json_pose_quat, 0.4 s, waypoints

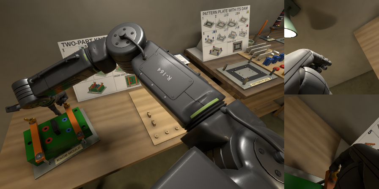R 597 6 103, 0 -1 -100, 94 -34 0, 27, tips 12 11 105, 13 64 105, 5 37 62, -9 34 55, -18 33 49. L 476 345 344, 0 0 -100, -100 0 0, 81, tips 13 10 103, 18 -89 104, 3 -90 105, -11 -90 102, -24 -88 86. Base. Head -38 46. Camera 116 -47 537, 55 -44 -72, -62 -78 0
{"right": {"position": [0.597, 0.006, 0.103], "rotation": [0.004, 0.819, 0.574, -0.005], "gripper": 0.027, "thumb": [0.012, 0.011, 0.105], "index": [0.013, 0.064, 0.105], "middle": [0.005, 0.037, 0.062], "ring": [-0.009, 0.034, 0.055], "little": [-0.018, 0.033, 0.049]}, "left": {"position": [0.476, 0.345, 0.344], "rotation": [0.002, 0.707, -0.707, 0.000], "gripper": 0.081, "thumb": [0.013, 0.010, 0.103], "index": [0.018, -0.089, 0.104], "middle": [0.003, -0.090, 0.105], "ring": [-0.011, -0.090, 0.102], "little": [-0.024, -0.088, 0.086]}, "base": [0.000, 0.000, 0.000], "head": [-0.669, 0.797]}

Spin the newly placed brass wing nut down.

{"right": {"position": [0.580, -0.028, 0.102], "rotation": [0.003, 0.818, 0.575, -0.003], "gripper": 0.029, "thumb": [0.012, 0.010, 0.104], "index": [0.013, 0.068, 0.105], "middle": [0.006, 0.037, 0.062]}, "left": {"position": [0.477, 0.343, 0.345], "rotation": [0.001, 0.707, -0.707, 0.000]}}
